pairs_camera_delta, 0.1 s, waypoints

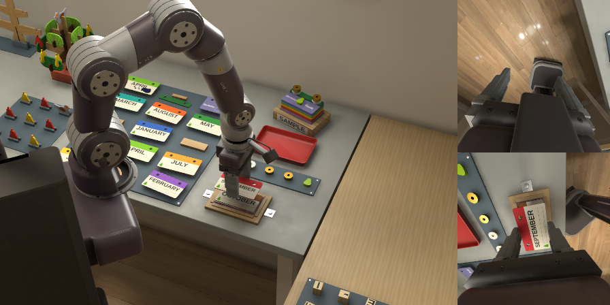R 22 70 1627, 3 72 69, -42 63 -65, 55. L -782 -2 1689, 3 73 68, 94 -26 24, 94. Base. Camera 1235, -3 -73 -69

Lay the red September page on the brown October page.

R: position x=+1 y=+17 z=+16 rotation rx=+0.1 ry=-0.3 rz=-0.4 grip=-5 | L: position x=+0 y=+0 z=+0 | base forward=+0 left=+0 turn_left=+0.0
